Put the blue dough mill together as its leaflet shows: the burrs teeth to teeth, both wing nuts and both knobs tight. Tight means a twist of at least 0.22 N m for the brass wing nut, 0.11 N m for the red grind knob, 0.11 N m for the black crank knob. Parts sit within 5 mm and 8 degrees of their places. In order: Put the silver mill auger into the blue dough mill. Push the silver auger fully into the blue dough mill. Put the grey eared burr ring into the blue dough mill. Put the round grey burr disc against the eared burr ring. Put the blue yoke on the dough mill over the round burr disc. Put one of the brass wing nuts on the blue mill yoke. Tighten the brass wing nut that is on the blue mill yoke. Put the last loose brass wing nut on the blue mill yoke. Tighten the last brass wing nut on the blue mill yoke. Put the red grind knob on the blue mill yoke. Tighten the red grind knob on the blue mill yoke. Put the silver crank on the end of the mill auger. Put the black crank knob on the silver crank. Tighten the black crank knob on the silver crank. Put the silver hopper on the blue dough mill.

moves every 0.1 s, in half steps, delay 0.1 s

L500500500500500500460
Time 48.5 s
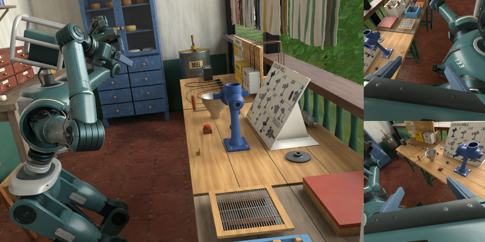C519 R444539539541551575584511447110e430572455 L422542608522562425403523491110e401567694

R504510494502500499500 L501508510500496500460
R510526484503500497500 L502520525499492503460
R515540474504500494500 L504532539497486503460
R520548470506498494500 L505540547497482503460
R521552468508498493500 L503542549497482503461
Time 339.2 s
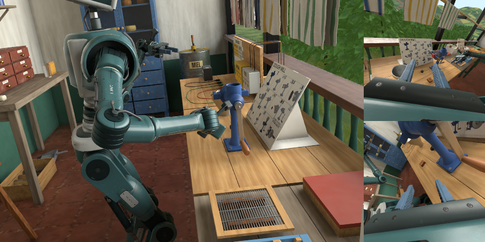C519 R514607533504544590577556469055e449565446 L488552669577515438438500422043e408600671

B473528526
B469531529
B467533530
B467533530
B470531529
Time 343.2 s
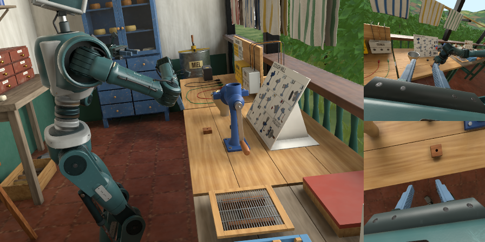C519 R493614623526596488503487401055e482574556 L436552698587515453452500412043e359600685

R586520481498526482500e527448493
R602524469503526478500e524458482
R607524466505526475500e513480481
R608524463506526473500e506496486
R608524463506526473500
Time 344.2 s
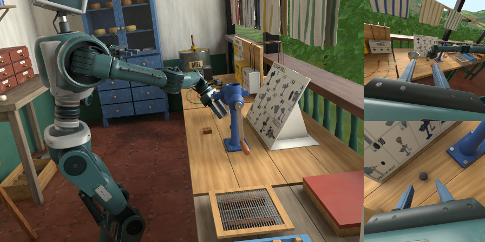C519 R541625609550582472455498411055e486564556 L436552698587515453452500412043e359601685

hold
R501500502
hold
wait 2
R503508497
R507516496
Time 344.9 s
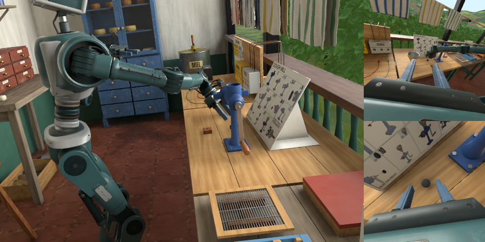C519 R545626608553580471453500412055e486564557 L436552698587515453452500412043e359601685

R510526493
R513530494
R512532492
R510532493
R508526493e497500511
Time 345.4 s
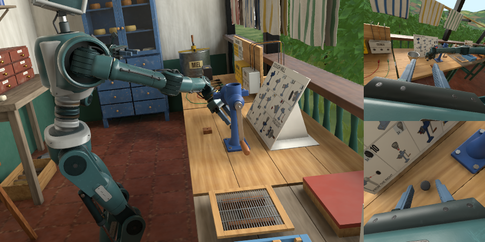C519 R547633606552580471452500412055e484567559 L436552698587515453452500412043e359601685

R506520498e499494511
R504512501
R502510499
hold
hold
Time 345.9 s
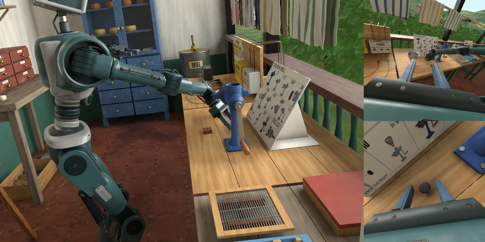C519 R549637606553580471453500412055e484567561 L436552698587515453452500412043e359600685

R500500500499502498462
hold
R500500500500500500500
hold
hold
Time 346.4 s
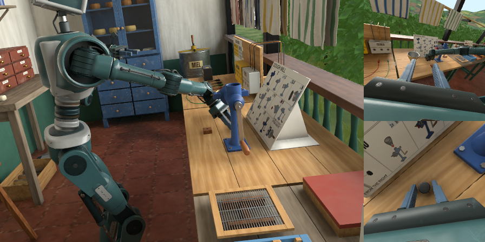C519 R549637606553580471452500412034e483567561 L436552698587515452452500412043e359600685

hold
R500498500
R499486498
R499472498
R500458500
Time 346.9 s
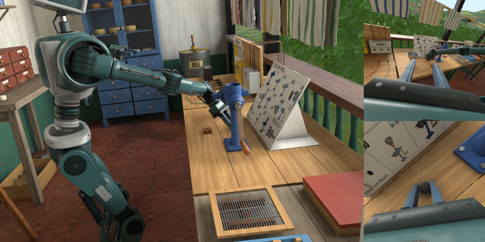C519 R549636605553580471452500412028e484567560 L436552698587515453452500412043e359600685

R500452500
R500454500
R500466500
R500480500
hold
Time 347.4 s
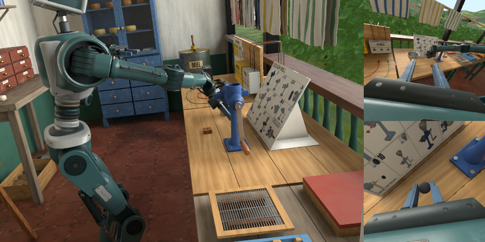C519 R549626606553580471452500412028e487562557 L436552698587515452452500412043e359600685

hold
hold
hold
R492488513506498504500
R482472529511496509500
R473454547519494513500
